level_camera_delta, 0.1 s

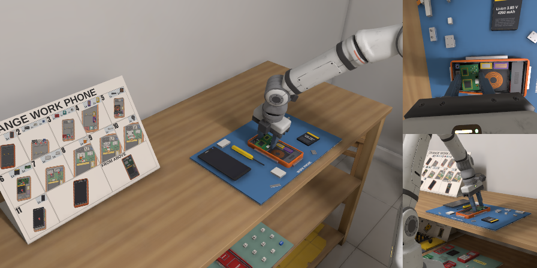R 212 741 1017, -1 97 26, 71 19 -67, 42. Camera 775, 0 58 82, 100 0 0

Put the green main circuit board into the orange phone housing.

R500501502498500501497
